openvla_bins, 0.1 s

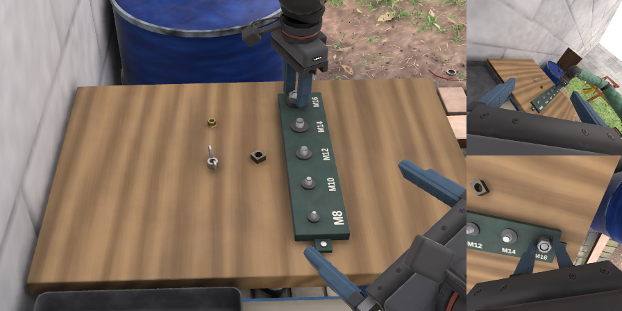R 112 -111 1137, 1 74 68, -45 -60 66, 35. L 122 56 588, -47 -40 78, 75 -65 11, 110. Camera 1575, -1 -74 -68

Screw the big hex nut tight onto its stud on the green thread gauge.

128 128 128 128 127 127 82 128 128 128 128 128 128 255
